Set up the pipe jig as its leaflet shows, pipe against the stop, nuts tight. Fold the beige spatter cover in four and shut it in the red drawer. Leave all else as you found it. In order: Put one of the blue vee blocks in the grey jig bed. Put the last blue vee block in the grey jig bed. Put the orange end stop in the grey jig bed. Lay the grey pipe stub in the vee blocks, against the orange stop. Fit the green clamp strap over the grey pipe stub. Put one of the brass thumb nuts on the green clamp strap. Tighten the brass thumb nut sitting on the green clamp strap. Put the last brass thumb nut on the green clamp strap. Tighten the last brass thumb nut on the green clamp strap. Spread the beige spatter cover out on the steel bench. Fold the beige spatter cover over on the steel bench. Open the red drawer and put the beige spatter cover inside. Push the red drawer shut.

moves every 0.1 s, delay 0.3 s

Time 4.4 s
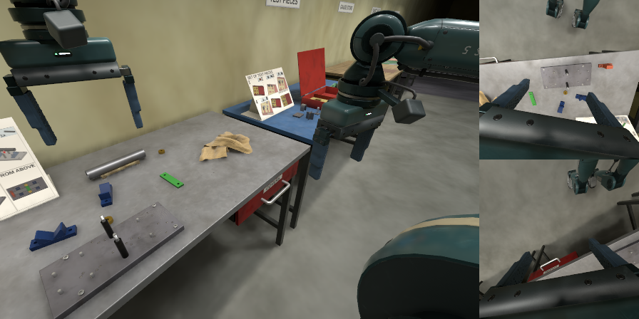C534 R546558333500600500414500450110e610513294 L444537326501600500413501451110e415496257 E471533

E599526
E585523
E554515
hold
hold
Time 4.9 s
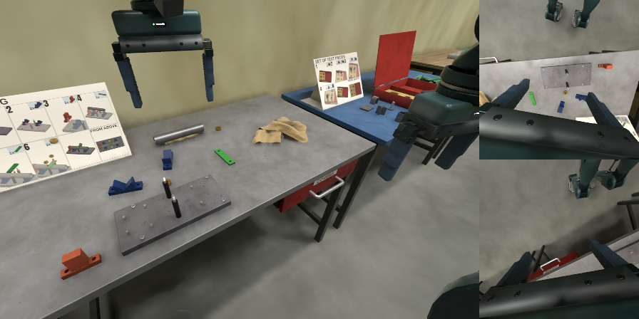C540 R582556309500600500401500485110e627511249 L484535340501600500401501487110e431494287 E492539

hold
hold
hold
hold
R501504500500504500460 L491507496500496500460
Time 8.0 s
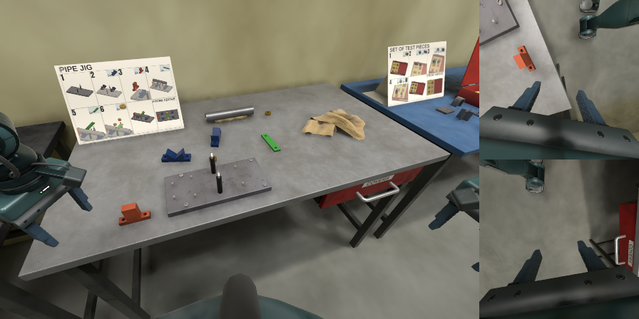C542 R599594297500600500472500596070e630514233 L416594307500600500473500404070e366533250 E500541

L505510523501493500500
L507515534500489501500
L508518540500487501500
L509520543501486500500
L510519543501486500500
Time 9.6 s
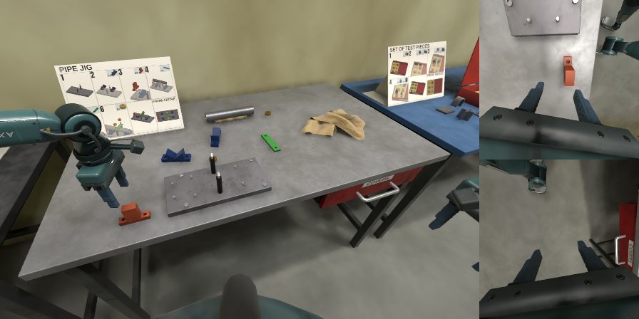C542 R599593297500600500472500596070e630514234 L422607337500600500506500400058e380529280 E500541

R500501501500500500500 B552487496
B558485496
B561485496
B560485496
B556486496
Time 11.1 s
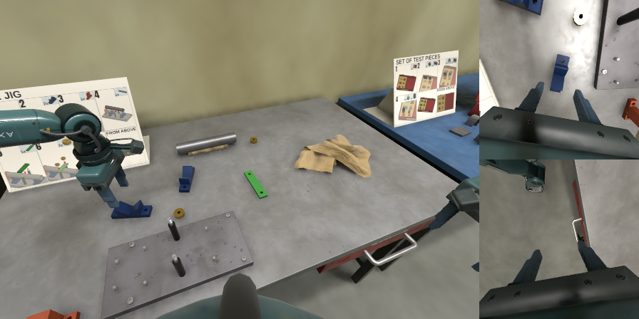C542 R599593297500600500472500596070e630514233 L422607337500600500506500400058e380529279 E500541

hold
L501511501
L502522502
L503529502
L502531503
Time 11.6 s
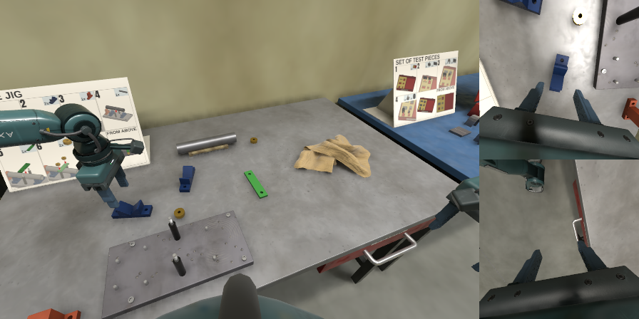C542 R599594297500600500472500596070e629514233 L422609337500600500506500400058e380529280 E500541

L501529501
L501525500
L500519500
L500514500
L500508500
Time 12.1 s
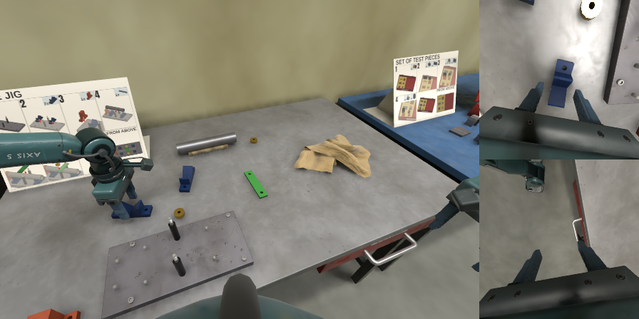C542 R599593297500600500472500596070e629514233 L423624338500600500506500400058e382535284 E500541

hold
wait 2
L500500500500500500460
L500500500500500500460
L500500500500500500460
L500500500500500500460
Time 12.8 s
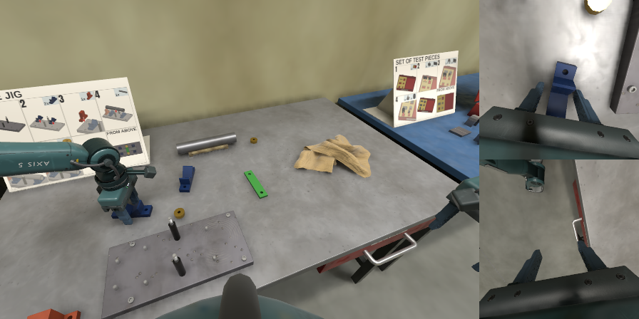C542 R599594297500600500472500596070e629514233 L423628338500600500506500400058e383537285 E500541

L500500500500500500460
hold
hold
hold
hold
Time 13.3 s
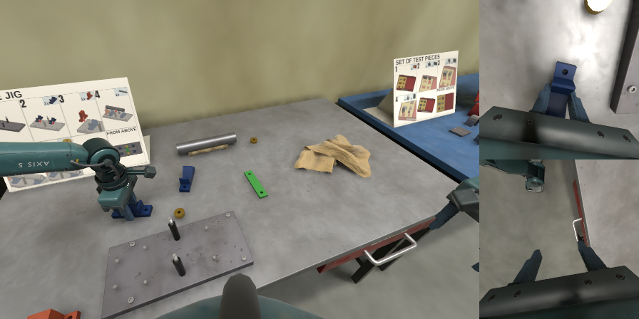C542 R599594297500600500472500596070e629514233 L423628338500600500506500400032e383537285 E500541

hold
L500487500
L502475500500501500500e496487494
L512467500500505499500e500483498
L522467496500510500500
L530472495500514500500
L535477495500516500500
L537480494500517500500
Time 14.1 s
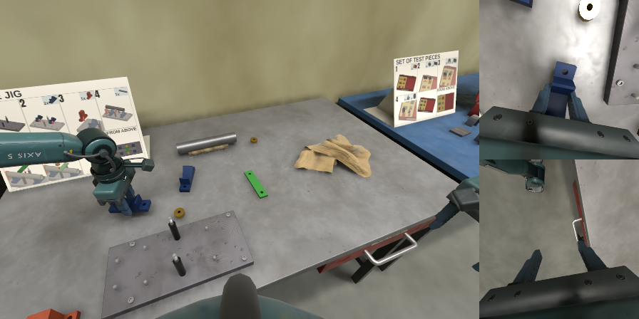C542 R599593297500600500472500596070e630513233 L426618337500600500501500400032e383531284 E500541

L537481494500518500500
L537481494500518500500
L536481494500517500500
L536481494500517500500e520487514
L537481493500517500500
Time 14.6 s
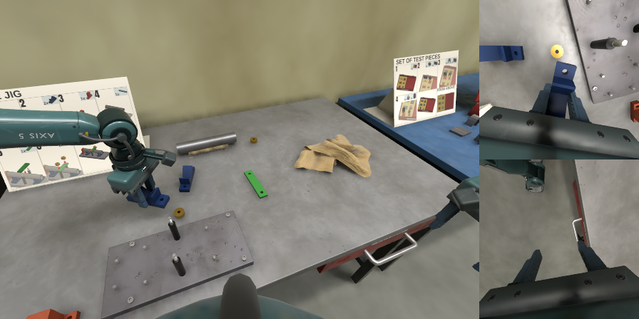C542 R599593297500600500472500596070e629513233 L445607334500600500470500405032e390527291 E500541

L536481492500517500500
L535482491500517499500
L532485487500517499500
L529488481500517500500
L525493474500517500500
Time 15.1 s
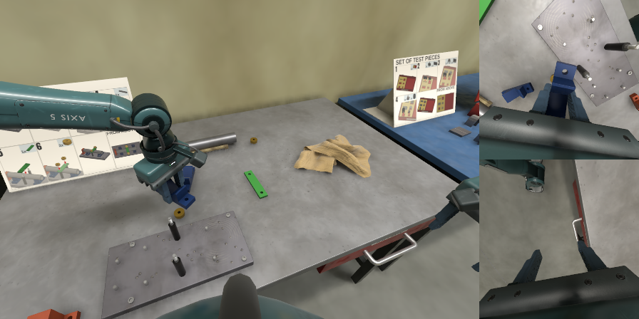C542 R599594297500600500472500596070e629514233 L464598330500600500441500419032e401522298 E500541

L521497471500517500500
L517504472500517500500e511499505
L514512475500516500500e511501506
L509521482499513500500e510509507
L505528490499510500500e507513507
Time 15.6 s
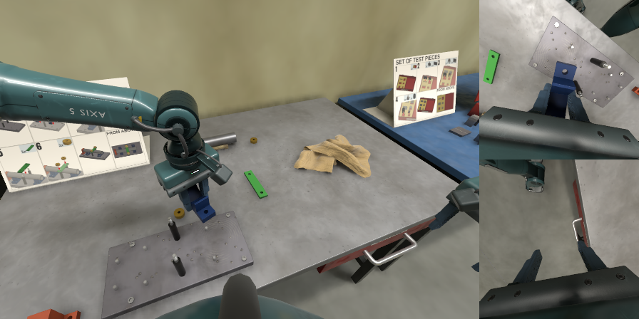C542 R599594297500600500472500596070e629514233 L478595317500600501419500442032e408520301 E500541

L501532496500508500500e505517506
L501531499500508500500e505517506
L500527500500506500500e505515505
L500520500500504500500e503510503
L500510500500503500500e503506502
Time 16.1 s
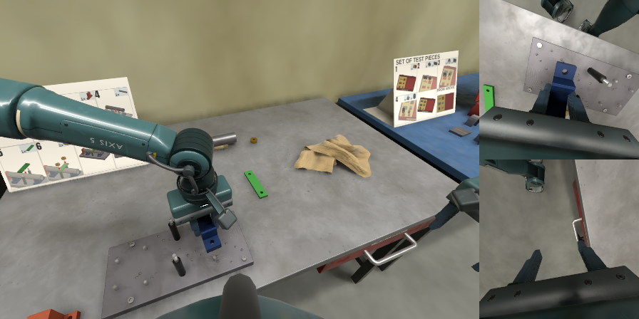C542 R599593297500600500472500596070e629513233 L481609311500600500408500461032e412527305 E500541

Le499501500
L500498500
hold
hold
hold
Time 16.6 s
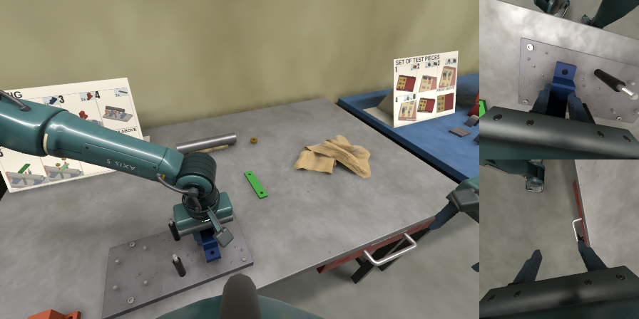C542 R599594297500600500472500596070e629514233 L482617311500600500406500466032e413530306 E500541

hold
L501500500501499500500
L501503500
L502504500
L501504501
L501504501501500500500
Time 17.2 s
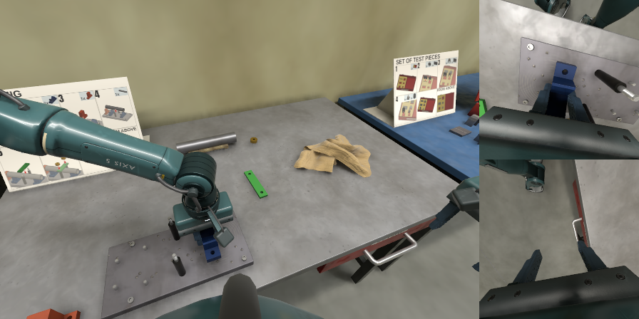C542 R599593297500600500472500596070e629513233 L482618311500600501406500466032e414531306 E500541

L500504500
L500503499
L500504499
L500504499
L500504499
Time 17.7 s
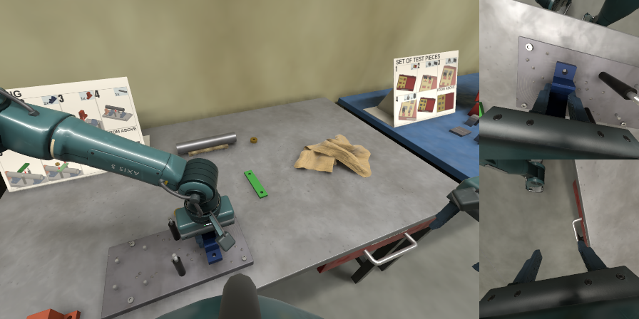C542 R599593297500600500472500596070e629513233 L482621311500600502406500465032e414532307 E500541

L500504499
L500504499
L500503500
hold
L500498500
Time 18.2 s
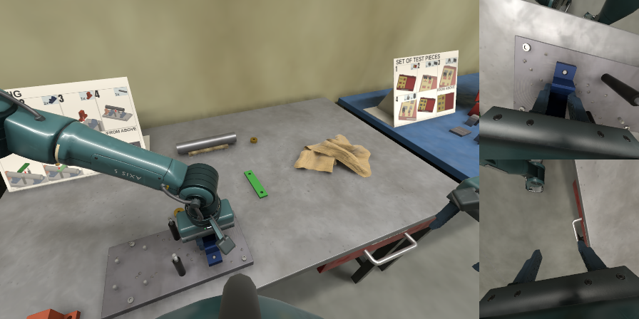C542 R599593297500600500472500596070e629513233 L482623311500600502406501466032e415534307 E500541

L500498500500500500500
hold
hold
hold
hold
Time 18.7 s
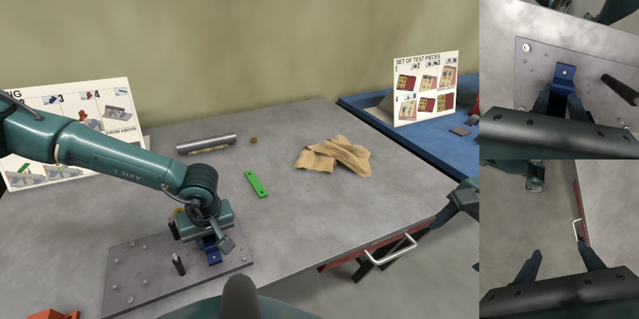C542 R599593297500600500472500596070e629513233 L482623311500600502406501466032e415534307 E500541

L500498500
hold
hold
hold
L500502500500500500514
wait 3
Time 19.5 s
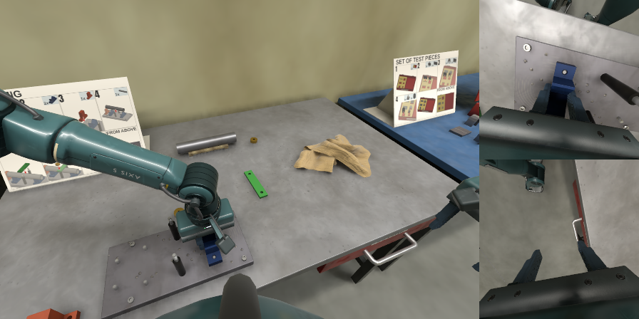C542 R599593297500600500472500596070e629513233 L482622311500600502406501466035e415534307 E500541

R501500502500500500488 L500498500
R507504510500501502500 L500488500
R515508519499502504500 L500475500
R521511528499502505500 L500463500
R523512533499503506500 L500456500
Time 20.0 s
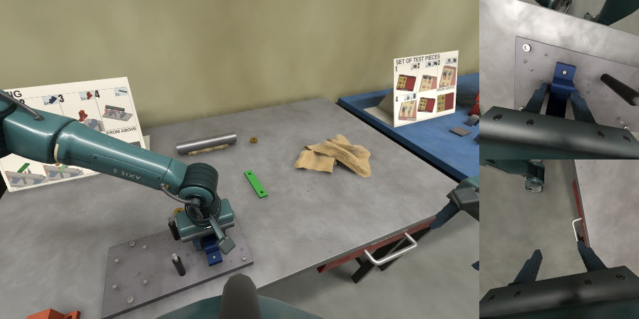C542 R600594299499600500473500596060e630515233 L482621311500600502406501466046e414533307 E500541

R522511529499503505500 L499464500500499500500
R518509522499503504500e501581510 L497477501499497500500
R514508518499502503500e494562514 L495485501499496500500
R511506519500501502500e492539518 L495487501500496500500
R515508522499502503500 L494489501500493500500
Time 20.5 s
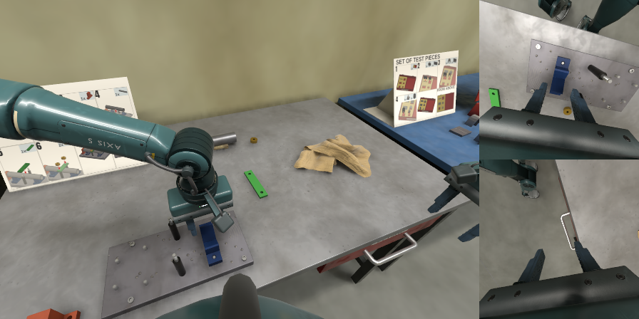C542 R611599312488599498478500598058e633547240 L481603311500600501407501464046e410523303 E500541

R523511530499503505500 L492491501500488500500
R525512534499503505500 L490494502500483500500
R521510530499503504500 L488496502500481500500e490495493
R515507521499502503500 L486497502500481500500e489495492
R508503510 L486498502500482500500e488497492
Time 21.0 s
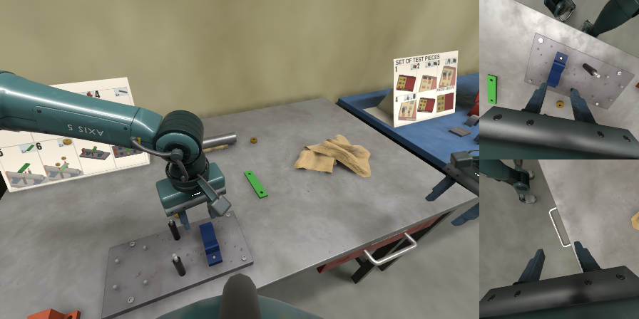C542 R621605326479598496482500598058e627565254 L477597312500600501415501447046e406521300 E500541

L486498502500482500500e488498492
L486498502500482500500
L486498501500482500500
L486498502500482500500
L486497502500481500500
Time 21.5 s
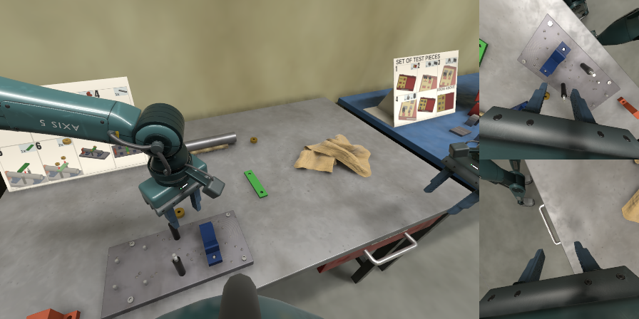C542 R625606332476597496483500599058e624566261 L470596313500600501438501422046e400519296 E500541

L486497502500481500500
L486498502500482500500
L486498502500482500500
L486498502500482500500e491497491
L486498502500482500500
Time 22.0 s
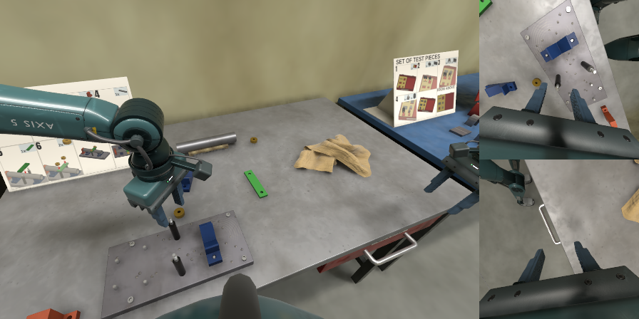C542 R625606332476597496484500599058e624566261 L462594314499600501468501405046e394519291 E500541

L486498502500482500500
L486498502500481500500
L486497503500481500500
L486497502500482500500
L486498502500482500500
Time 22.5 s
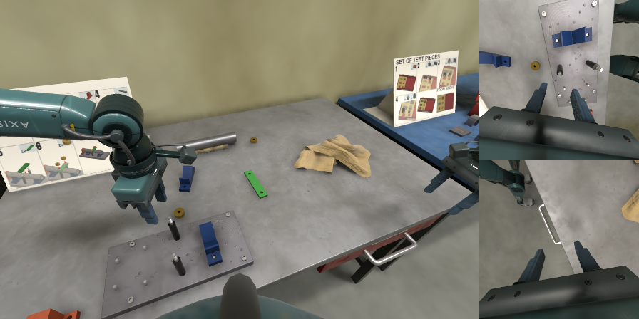C542 R625606332476597496484500599058e624566261 L455593315499600500503500400046e388519286 E500541

L486498502500482500500
L486498502500482500500e492499490
L486498502500482499500e492498489
L486497503500481500500
L486497503500481500500
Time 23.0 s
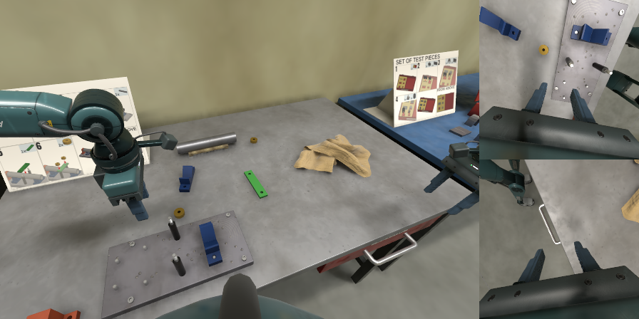C542 R625606332476597496484500599058e624566261 L447592316500600500536500407046e383519281 E500541

L486498502500482500500
L486498502500482500500
L487498502500483500500
L489498501500486500500
L493499501500491500500
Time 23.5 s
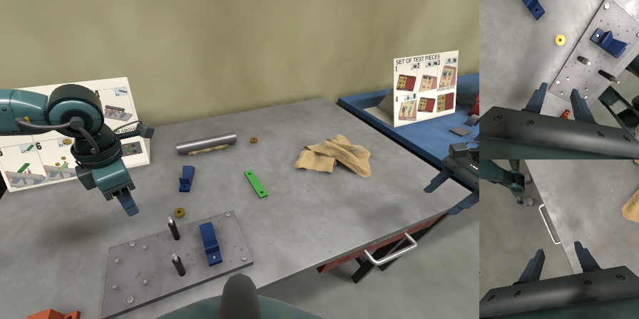C542 R625606332476597496484500599058e624566261 L440591318500600500566500425046e379520276 E500541

L497500501500496500500
hold
L500500500
hold
B500500501
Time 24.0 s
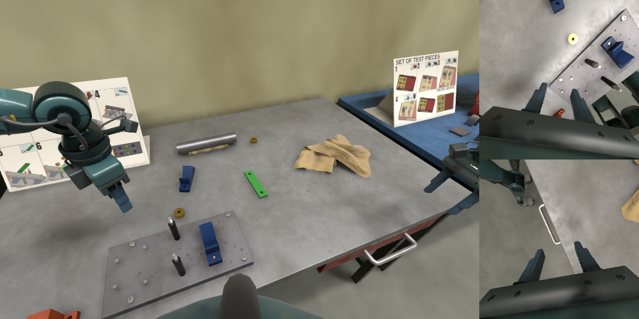C542 R625606332476597496484500599058e624566261 L437590318501600500576499435046e377521273 E500541

B499499506
B498497513
B497496521
B496494529
B496493536
B495492543
B494491549
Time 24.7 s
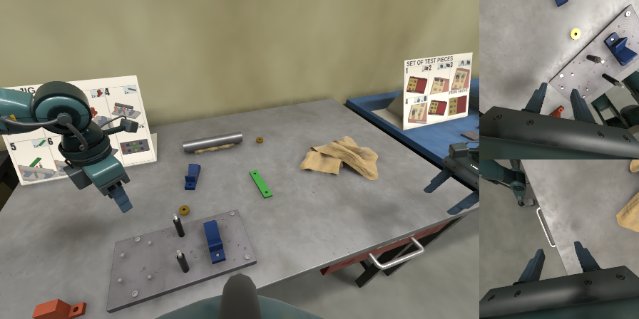C542 R625606332476597496484500599058e624566261 L437590318501600500576499435046e377521273 E500541

B493489555
B492488560
B492487566
B492486570
B491485574
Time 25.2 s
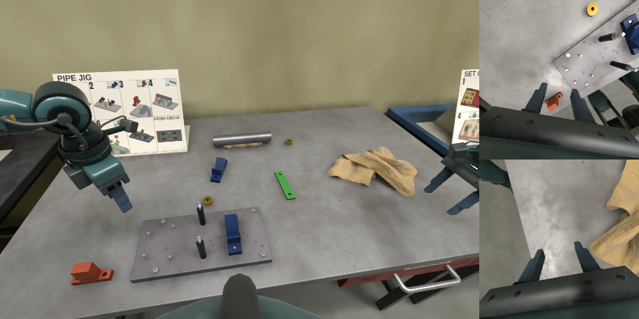C542 R625606332476597496484500599058e624566261 L437590318501600500576499435046e377521273 E500541

B490484577
B490484581
B491483583
B491483584
B490483584
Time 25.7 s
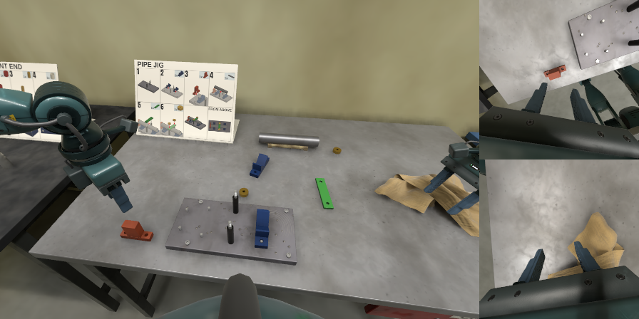C542 R625606332476597496484500599058e624566261 L437590318501600500576499435046e377521273 E500541

B490483584
B490483583
B490484582
B490484580
B491485577
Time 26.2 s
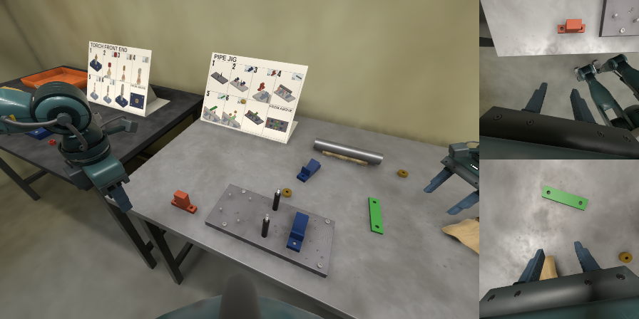C542 R625606332476597496484500599058e624566261 L437590318501600500576499435046e378521273 E500541

B491485574
B492486570
B492487565
B493488560
B493489554
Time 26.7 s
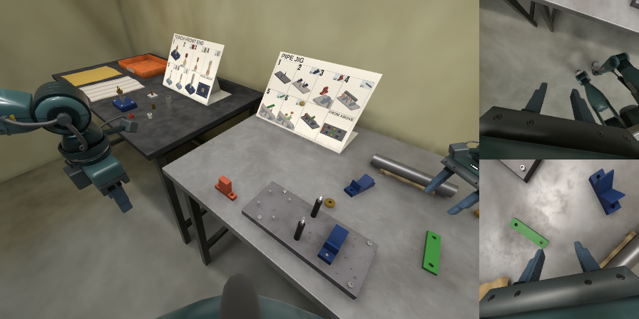C542 R625606332476597496484500599058e624566261 L437590318501600500576499435046e377521273 E500541

B494491548
B495492542
B496493535
B496495528
B497496521
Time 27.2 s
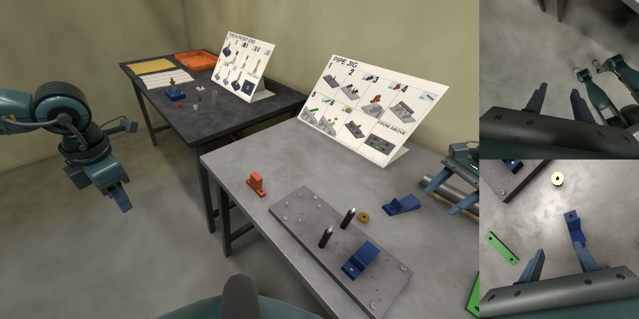C542 R625606332476597496484500599058e624566261 L437590318501600500576499435046e377521273 E500541

B498497513
B499499506
hold
hold
hold
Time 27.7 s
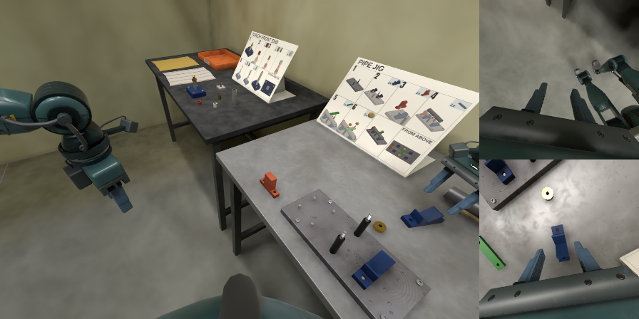C542 R625606332476597496484500599058e624566261 L437590318501600500576499435046e377521273 E500541

hold
R501510499
R501521499
R501529499
R502530499500501500500
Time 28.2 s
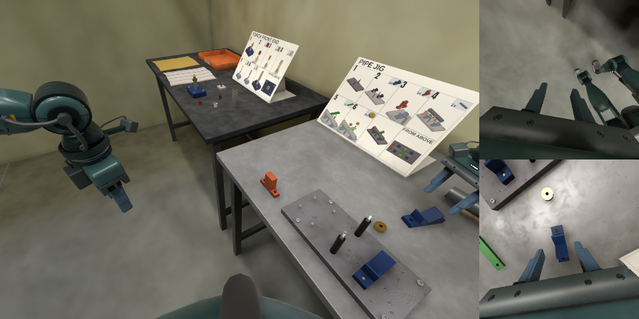C542 R625608331476597496484500599058e624567261 L437590318501600500576499435046e378521273 E500541

R501527499
R500524500500500500500
R500519500
R501514500
R501508500
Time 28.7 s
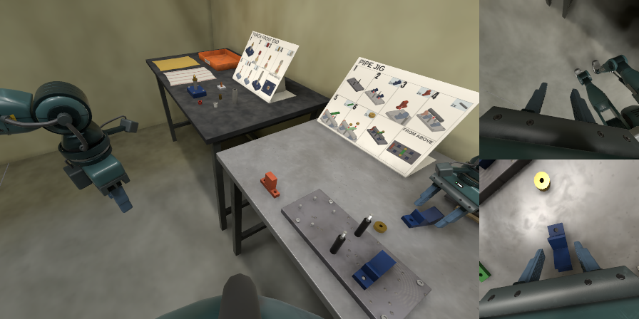C542 R625622331476597496484500599058e623571260 L437590318501600500576499435046e377521273 E500541

hold
hold
hold
R500500500500500500460
R500500500500500500460
R500500500500500500460
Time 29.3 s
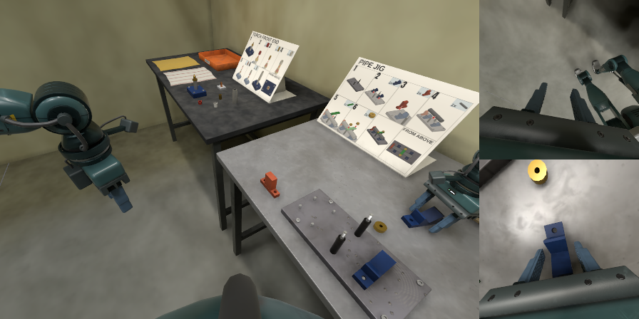C542 R626626331476597496484500599058e622572260 L437590318501600500576499435046e378521273 E500541

R500500500500500500460
R500500500500500500463
hold
hold
hold
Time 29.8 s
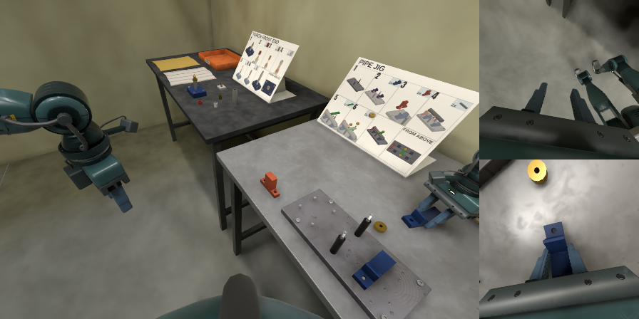C542 R626626331476597496484500599032e622572260 L437590318501600500576499435046e377521273 E500541

R499487500
R497474500
R485465504501498500500
R470464507500496500500
R460468509500495501500
R456474510500495501500
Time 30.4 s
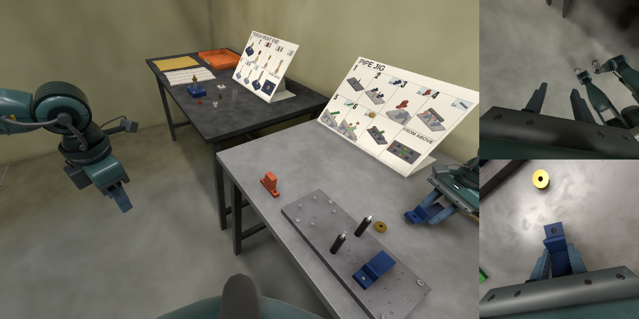C542 R623618332476597496483500599032e623570260 L437590318500600500576499435046e377521273 E500541

R454478509500494500500e496495514
R453478509500494500500e498487516
R454477509500494501500e496487518
R454477509500494501500e492490521
R453478508500494501500e491489522
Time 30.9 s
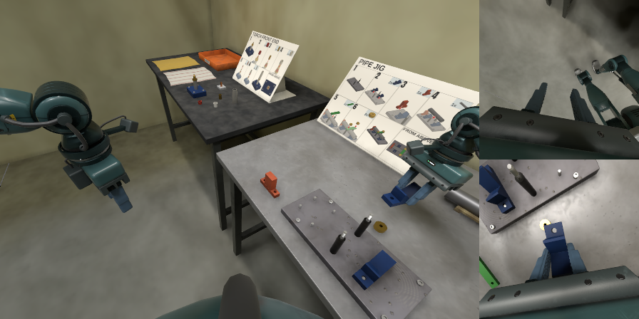C542 R600605336478597493473501596032e621567267 L437590318500600500576499435046e377521273 E500541

R453480505501494501500e491488521
R454483496501494501500e495488514
R454489486500494501500e496494509
R458499477500494500500e497502503
R463509474500493500500e498508499
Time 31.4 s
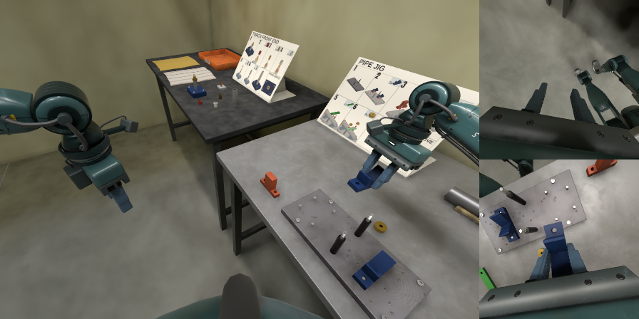C542 R575595339478597491462500593032e617561277 L437590318500600500576499435046e377521273 E500541

R475520479499495501500
R487528488499497501500
R496532495500497501500
R499533498
R501528500500498500500
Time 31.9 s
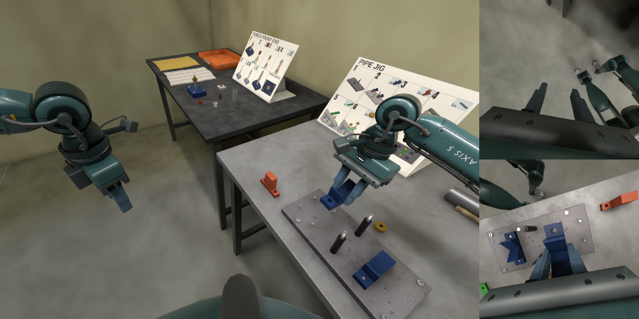C542 R559602328479597488454500589032e616565277 L437590318501600500576499435046e377521273 E500541

R500521500
R500511500
hold
hold
hold
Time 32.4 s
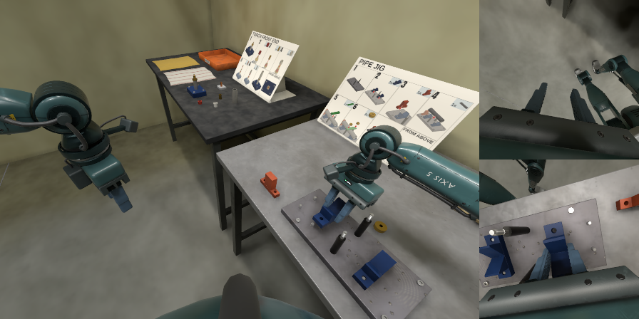C542 R558616328479597488451500587032e616569275 L437590318501600500576499435046e377521273 E500541

hold
R494497502501500499500
R488497503502500498500
R490498502
hold
R500498500
hold
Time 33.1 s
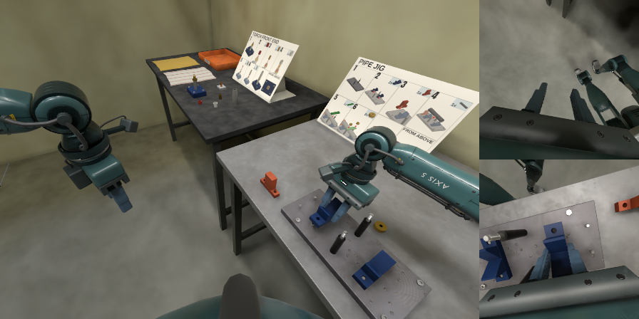C542 R555616329480597489451500587032e614570277 L437590318501600500576499435046e377521273 E500541

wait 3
R500500500
R500503500500499500500
R500504499
R500504500
R500504500
